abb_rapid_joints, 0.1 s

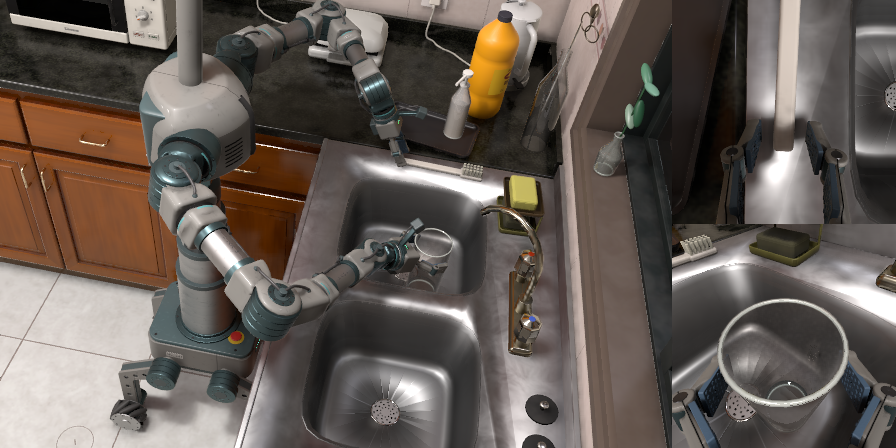R joints 82 45 -103 107 11 -22 -107, 595 -58 10, 67 61 -42, 68 -73 0, 96. L joints 84 64 -86 126 -120 77 64, 485 259 25, 45 -1 -89, -2 -100 0, 44. Torso joints 348. Base. Camera 468 -1264 1325, -6 68 -73, 98 18 8
T_ROB_R: MoveAbsJ [82.5,44.7,-102.7,106.6,11.2,-22.1,-106.8], vmax, fine, tool0;
T_ROB_R: g_MoveTo 96.0;
T_ROB_L: MoveAbsJ [83.7,63.5,-85.9,125.8,-119.7,76.7,64.2], vmax, fine, tool0;
T_ROB_L: g_MoveTo 44.4;
Set_torso [347.6];
Set_base [0.0,0.0,0.0];

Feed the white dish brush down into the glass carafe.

T_ROB_R: MoveAbsJ [82.0,43.3,-102.4,105.0,10.9,-22.0,-106.6], vmax, fine, tool0;
T_ROB_L: MoveAbsJ [83.2,63.4,-86.1,125.6,-120.3,76.2,64.3], vmax, fine, tool0;
Set_base [-0.1,-0.1,0.0];
